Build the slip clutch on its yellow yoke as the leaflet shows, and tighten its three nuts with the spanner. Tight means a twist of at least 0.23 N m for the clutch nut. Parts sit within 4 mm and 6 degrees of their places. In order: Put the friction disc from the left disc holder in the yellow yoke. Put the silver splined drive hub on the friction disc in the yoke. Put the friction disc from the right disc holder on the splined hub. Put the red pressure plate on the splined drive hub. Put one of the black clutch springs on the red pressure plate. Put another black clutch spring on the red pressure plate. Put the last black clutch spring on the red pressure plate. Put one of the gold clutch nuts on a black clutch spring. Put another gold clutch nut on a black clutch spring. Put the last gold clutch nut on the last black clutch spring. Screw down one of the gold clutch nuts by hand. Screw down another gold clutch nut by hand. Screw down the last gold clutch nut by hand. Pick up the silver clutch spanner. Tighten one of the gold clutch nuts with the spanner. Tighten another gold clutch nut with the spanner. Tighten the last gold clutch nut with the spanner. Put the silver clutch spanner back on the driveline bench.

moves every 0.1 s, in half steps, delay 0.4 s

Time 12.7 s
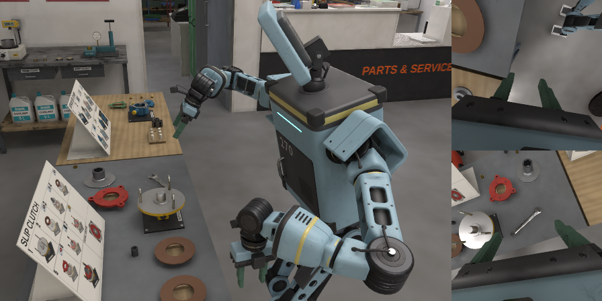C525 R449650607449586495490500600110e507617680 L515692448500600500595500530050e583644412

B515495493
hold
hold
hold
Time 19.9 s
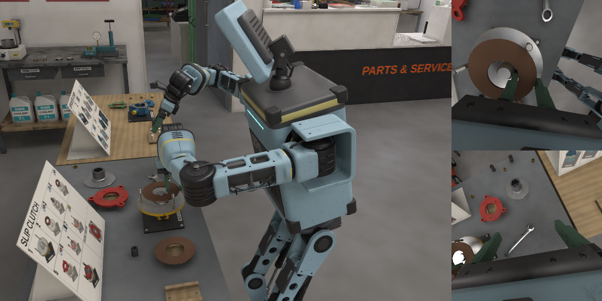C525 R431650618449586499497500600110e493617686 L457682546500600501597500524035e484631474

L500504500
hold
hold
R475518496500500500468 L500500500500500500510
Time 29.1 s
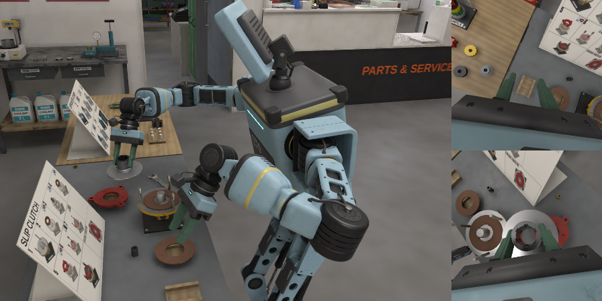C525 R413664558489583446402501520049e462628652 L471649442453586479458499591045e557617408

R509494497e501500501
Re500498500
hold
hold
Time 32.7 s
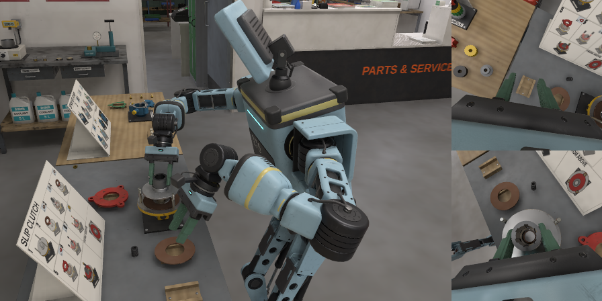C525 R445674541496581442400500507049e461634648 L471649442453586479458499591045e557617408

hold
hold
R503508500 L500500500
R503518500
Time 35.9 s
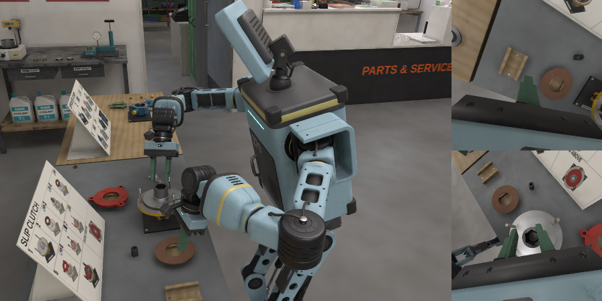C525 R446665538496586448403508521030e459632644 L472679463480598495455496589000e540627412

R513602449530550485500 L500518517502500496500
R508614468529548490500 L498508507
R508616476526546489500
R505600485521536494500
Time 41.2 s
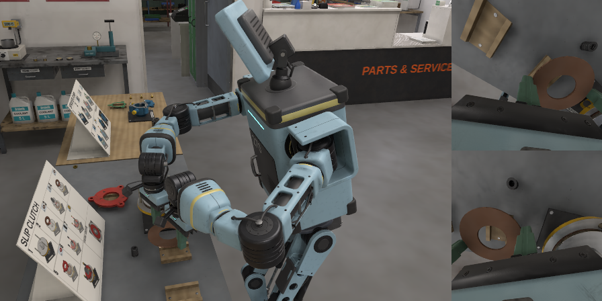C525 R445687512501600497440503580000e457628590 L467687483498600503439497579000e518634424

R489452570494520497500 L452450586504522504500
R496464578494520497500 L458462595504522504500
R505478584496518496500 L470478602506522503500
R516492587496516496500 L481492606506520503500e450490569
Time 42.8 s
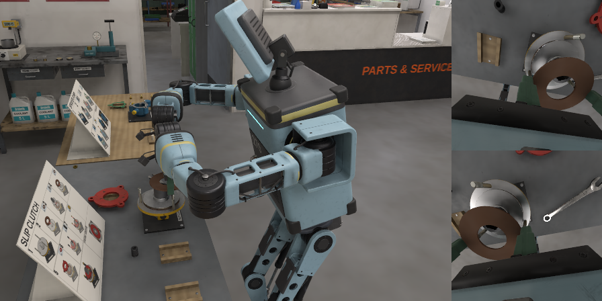C525 R448672562500600497477503597000e457623641 L457673527500600503475497597000e489628456

hold
R493498484 L485498514
R479498481 L471498510
R472500479 L467500509
R474504481 L469502510
R486508483 L481506512
R499512484 L492510515
R506518486 L498518516
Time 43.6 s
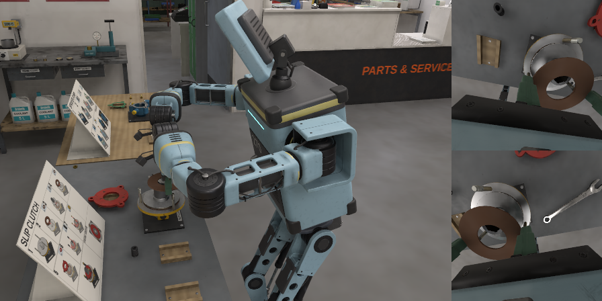C525 R445672562501600497477503597000e456623639 L453673526500600503475497597000e489628458

R506526486 L500528517
R506536486 L501536516507502502500
R503540486e500514497 L498540516
R505540485 L500540514
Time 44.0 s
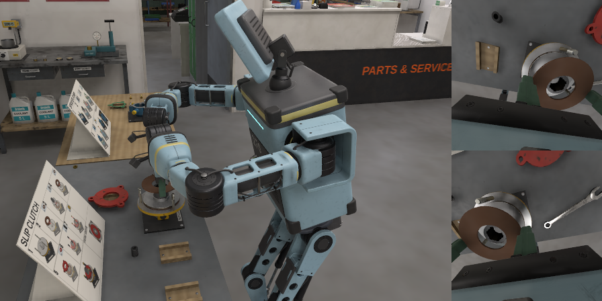C525 R442675561501600497477503597000e456624639 L450675526500600503474497597000e489629458

R506538486 L501540516
R506528486 L500526517
R503514486 L498514516
L498504516
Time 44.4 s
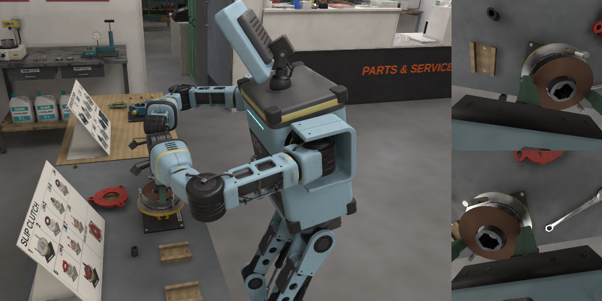C525 R442683561501600497477503597000e457627639 L450683526500600503475497597000e490633458

hold
hold
R502504496 L500504506
R500500506 L503500497
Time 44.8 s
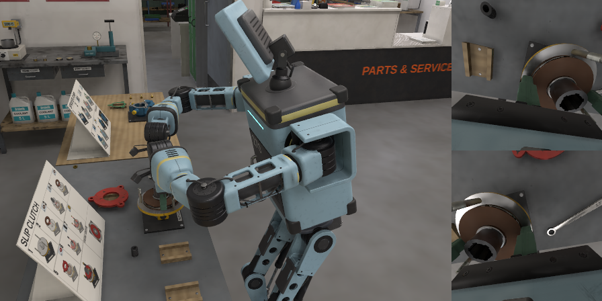C525 R442688561501600496477504597000e457629639 L450688526499600504475496597000e490635458

R500482508 L504482493
R491460508499494501500 L503458492500496500500
R460470502500472500500 L500448497500472500500
R425498496501446499500 L500456503500446500500
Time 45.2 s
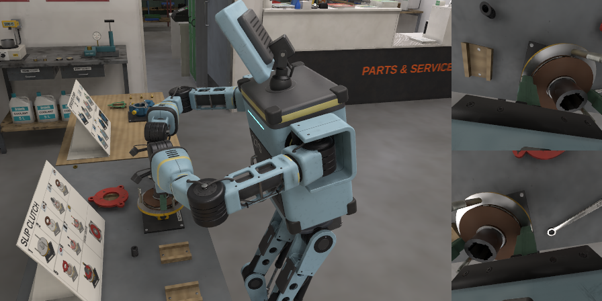C525 R442688562501600495476505597000e457630640 L450688525499600505475495597000e490635457

R410520492501430499500 L498462507500430500500
R411528493500422500500 L495460510500424500500
R415538495499420501500 L497462517500420500500
R418542495499422501500 L498464521500422500500
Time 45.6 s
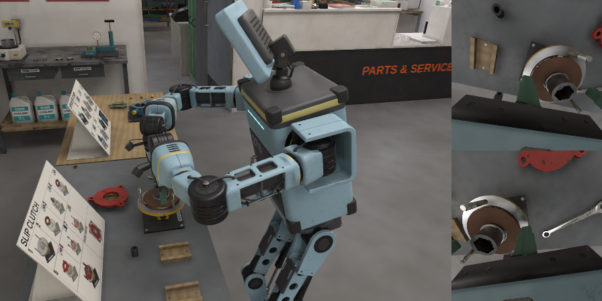C525 R434683562502600495457505590000e456627638 L451678525498600505456495590000e490632456

R431542497500434500500 L497476523500436500500
R448536497501452501500 L497488520500454500500e491488520
R468524498500472503500 L497496514500472500500
R483514500499486501500 L500500508501486501500
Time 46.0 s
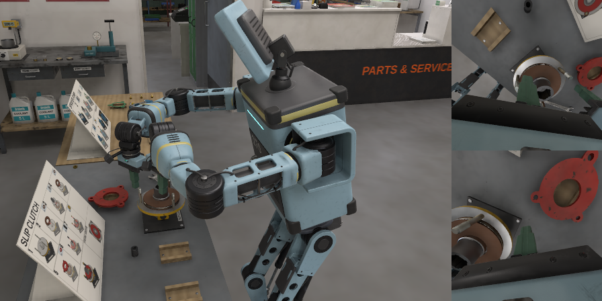C525 R415690561505600497415506552000e454629627 L450670528496600503414495551000e488629460

L501502504
hold
R499500499 L500500500500500500500
hold
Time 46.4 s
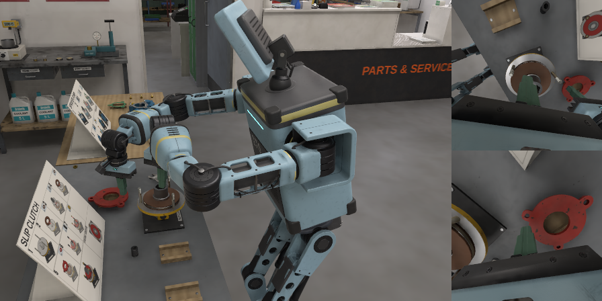C525 R407696561505600498405505530000e454631621 L449668531495600502405495530000e487627463

hold
B505496500
B515489500
L494502503 B526481500
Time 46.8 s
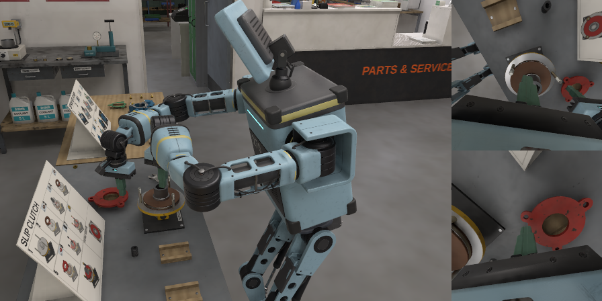C525 R407696561505600498404505529000e454632620 L450669531495600502404494528000e487627463

B534474500
B539470500
B541469500
B539470500
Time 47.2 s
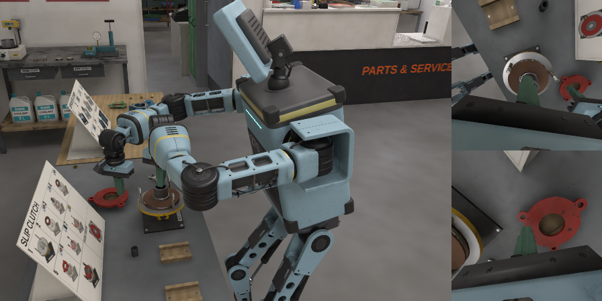C525 R404695562504600498404505529000e451632622 L446668533494600502404494528000e484627464

B534474499
B525481499
B515489500
hold
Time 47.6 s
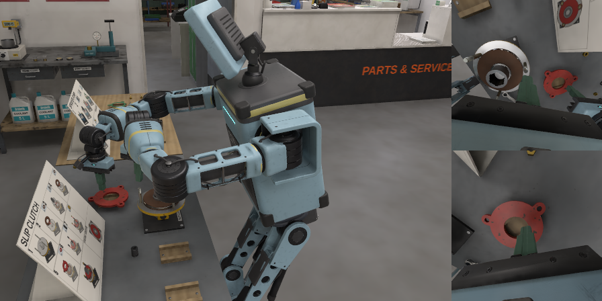C525 R383696571505600498404505529000e433632630 L426669542495600502404494529000e465627472

hold
hold
hold
hold
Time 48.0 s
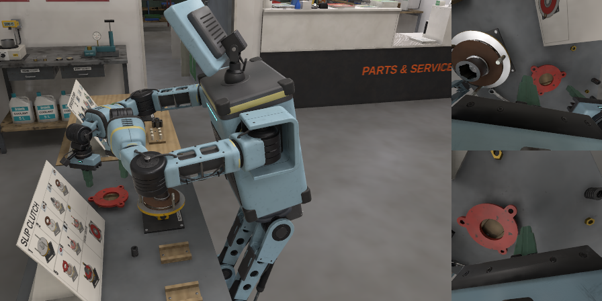C525 R372697576505600498405506529000e419632636 L414669547495600502404495529000e452627479

hold
hold
hold
hold
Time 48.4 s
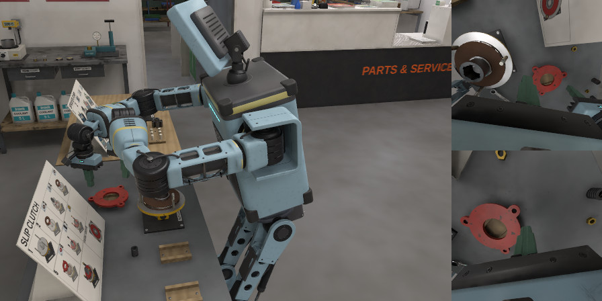C525 R373696576505600498404505529000e420632636 L415669547495600502404495529000e452627478

hold
R500500500 L498528516
R501498499 L496558534
R501498499 L496584551
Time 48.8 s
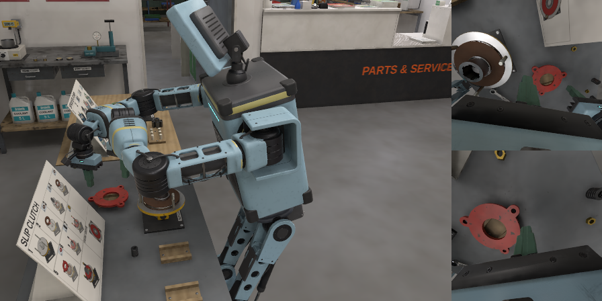C525 R373696576505600498404505529000e419632636 L415669547495600502404494529000e452627478

L494594558
L494588552
L496566539
R500498497 L498542524
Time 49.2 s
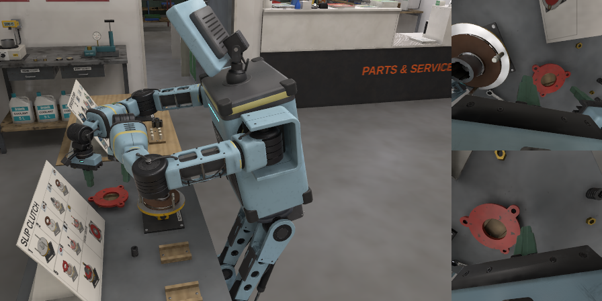C525 R373696576505600498404505529000e419632636 L414680553495600502404495528000e451633484

L500524514
L500510506
hold
hold
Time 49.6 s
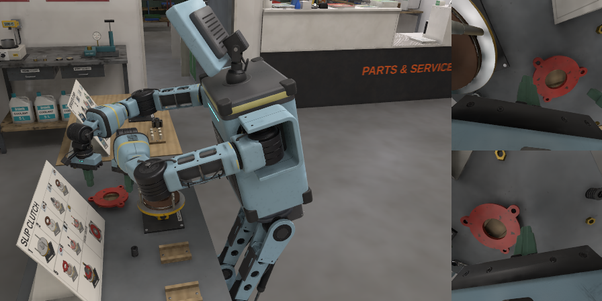C525 R373696576505600498404505529000e419632635 L413695562495600502404495528000e451640493

hold
hold
hold
R503514500 L496514501
R506530500 L493528504
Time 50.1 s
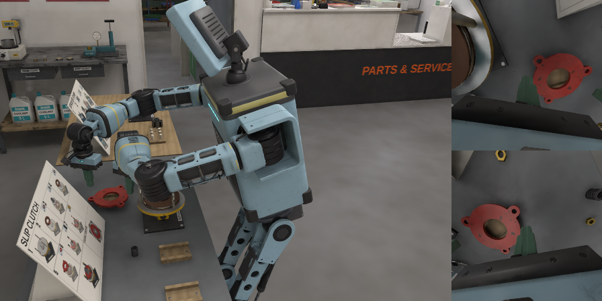C525 R373696575505600498404505529000e419632635 L413696563495600502404495528000e451641493

R508540500 L493536504
R509536497 L491536503
R507526496 L493528501
R506518497 L496518501
R503510500 L497508503
R501506501 L500504503
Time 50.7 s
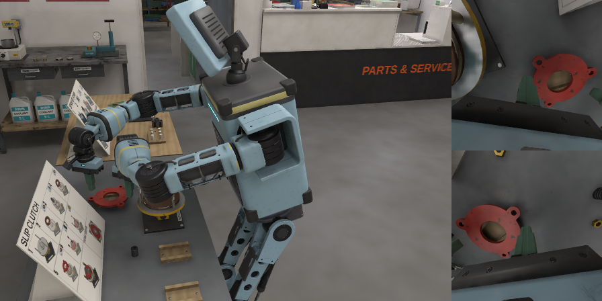C525 R374702575505600498405505529000e420635635 L412702563495600502404495528000e452644495

L500502500
hold
hold
hold
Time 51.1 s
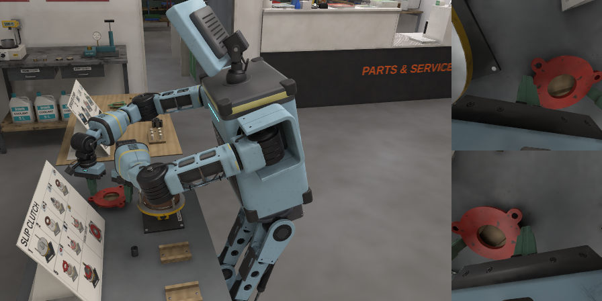C525 R375705575505600498404505529000e420636635 L411705564495600502404495528000e452645496

R506500497 L494500503
R511500495 L490500504
R514500495 L486500505
R517500495 L484500504
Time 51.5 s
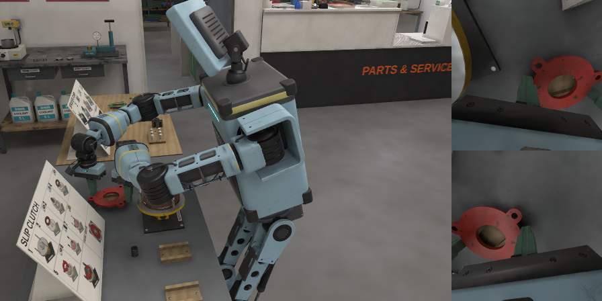C525 R375706575505600498404505529000e420636635 L411706564495600502404495528000e452645496

L484500504
R516500491
hold
R516500491
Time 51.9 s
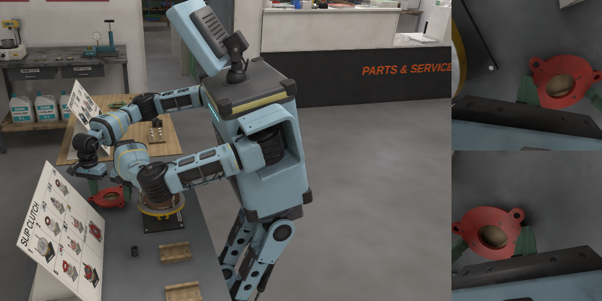C525 R376706575503600498405503530000e420636636 L410706564497600501404496529000e452645498

R516498491 L486498502
R516488491 L486488502
R516472491 L486472502
R519444488 L487440501
R523424484 L493416496
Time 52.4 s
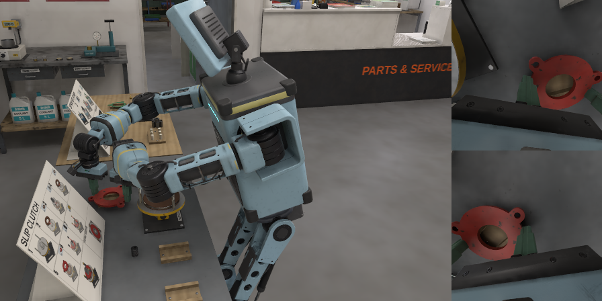C525 R376706575502600499405503530000e420636637 L410706564498600501404497529000e451645499

R528414477 L498406489503498506500
R533416468 L503408480
R541422459 L511418471
R548428449 L520424460
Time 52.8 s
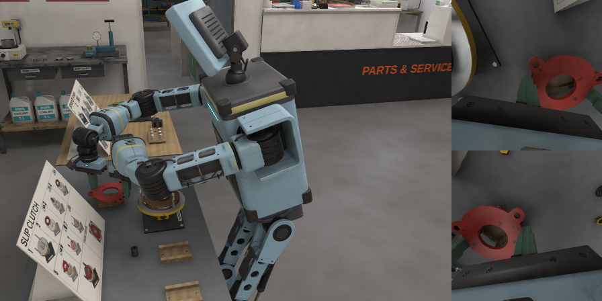C525 R377695575502600499405502530000e419631638 L410696564498600501404497529000e450640497

R558438439 L528434451
R563450433 L534444446503498506500
R567462428 L537458440
R569474427 L540470438
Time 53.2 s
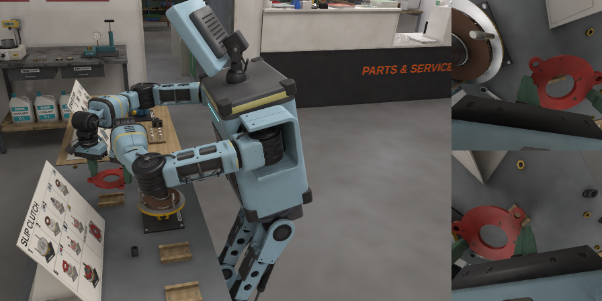C525 R381680569502600499405503530000e419625637 L414681559498600501404497529000e450634491

R563488435 L533484447
R551498449 L524494461
R539506466 L509502478
R527506480 L497502491
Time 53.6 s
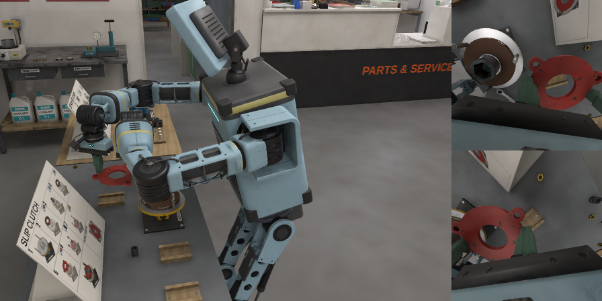C525 R392670555503600499405503530000e418620628 L426671545497600501404497529000e454630474

R520504486 L490500498
hold
hold
L489494502
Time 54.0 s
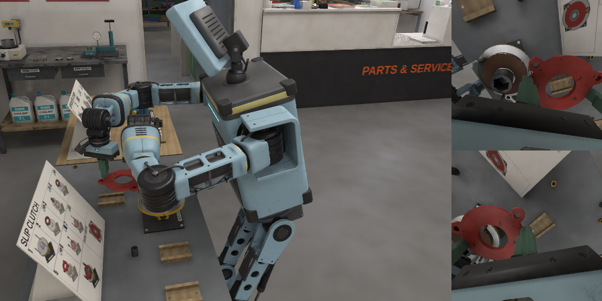C525 R397671549503600499405503530000e418620623 L431672538498600501404497529000e458632467

B499500500
B491500500
B476501501
B461502501
B450502501
B445501501
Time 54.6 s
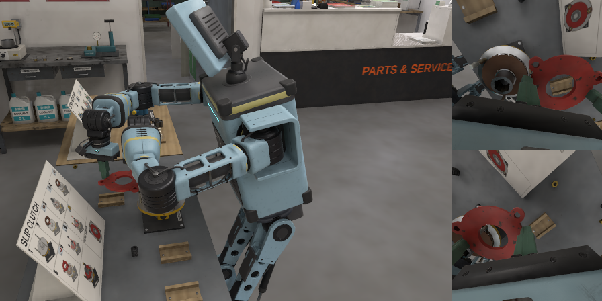C525 R397671549503600499405503530000e418621623 L431672538498600501404498529000e458632467

B448501501
B457501501
B471501501
B488501500
